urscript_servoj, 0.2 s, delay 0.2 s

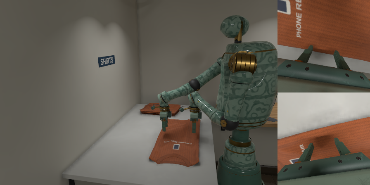R joints 54 2 -69 61 79 -104 -93, 472 -5 66, -1 -1 -100, 0 -100 1, 70. L joints 8 -3 -48 105 57 -142 104, 279 -4 68, 2 0 -100, 0 -100 0, 70. Torso joints 428. Base. Camera 227 1394 623, 28 -94 -21, -96 -28 -5
servoj([0.9375, 0.0266, -1.2071, 1.0719, 1.3840, -1.8141, -1.6235]) # right
rq_move(93) # right
servoj([0.1483, -0.0502, -0.8312, 1.8378, 0.9931, -2.4838, 1.8110]) # left
rq_move(94) # left
set_torso([0.428])
set_base([0.000, 0.000, 0.0000])

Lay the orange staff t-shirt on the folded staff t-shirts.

servoj([0.9141, 0.0036, -1.2184, 0.9924, 1.3221, -1.7177, -1.6976]) # right
servoj([0.1776, -0.0072, -0.8713, 1.7685, 0.9433, -2.3284, 1.7520]) # left
set_base([0.000, 0.000, -0.0006])
